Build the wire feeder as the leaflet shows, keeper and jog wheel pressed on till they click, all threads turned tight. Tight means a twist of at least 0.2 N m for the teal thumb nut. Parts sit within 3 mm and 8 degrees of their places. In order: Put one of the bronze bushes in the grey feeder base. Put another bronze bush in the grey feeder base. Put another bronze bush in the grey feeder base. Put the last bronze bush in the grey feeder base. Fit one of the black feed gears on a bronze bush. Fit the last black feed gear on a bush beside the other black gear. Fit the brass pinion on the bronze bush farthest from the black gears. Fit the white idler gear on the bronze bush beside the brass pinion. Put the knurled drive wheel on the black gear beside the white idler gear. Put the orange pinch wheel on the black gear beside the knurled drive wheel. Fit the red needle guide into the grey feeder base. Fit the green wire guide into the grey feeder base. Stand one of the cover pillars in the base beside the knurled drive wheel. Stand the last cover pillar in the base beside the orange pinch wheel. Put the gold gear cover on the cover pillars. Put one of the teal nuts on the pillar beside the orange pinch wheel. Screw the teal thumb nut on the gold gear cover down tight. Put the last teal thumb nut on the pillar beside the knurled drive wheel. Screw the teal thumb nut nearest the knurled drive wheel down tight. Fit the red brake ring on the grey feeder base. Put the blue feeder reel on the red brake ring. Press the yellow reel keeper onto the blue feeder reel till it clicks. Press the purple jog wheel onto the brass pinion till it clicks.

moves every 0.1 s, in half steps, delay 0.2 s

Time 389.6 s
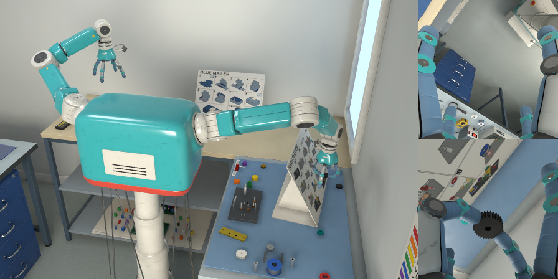C529 R612736611501600500591500459025t500481610i575500622m500519610r424500621e573646562 L379669709500600500598500479126t500573623i573500623m500427623r427500623e322645676

R436426533501488503500
R425436537
R418446537500498500500
R413454539500502500500
R410464540499504502500
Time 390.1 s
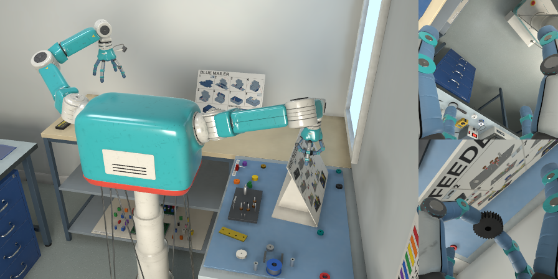C529 R594717621500600500595500468025t500481610i575500622m500519610r424500622e569643555 L379669709500600500598500479126t500573623i573500623m500427623r427500623e322644676

R407482536499508502500
R406504531502514501500
R415536517502520501500
R429566505499524502500
R441584495499526502500
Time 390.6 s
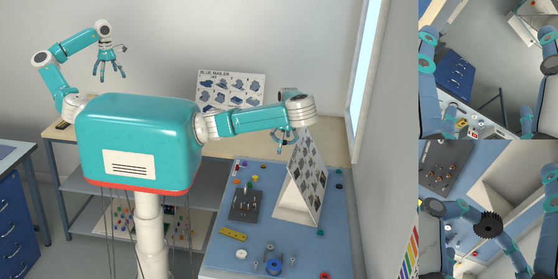C529 R569716629501600500591500458025t500481610i575500622m500519610r424500622e571643559 L379669709500600500598500479126t500573623i573500623m500427623r427500623e322644676

R449590493502526501500
R450590491502526501500
R450590491499526502500
R452588492500526500500
R453588490500526500500
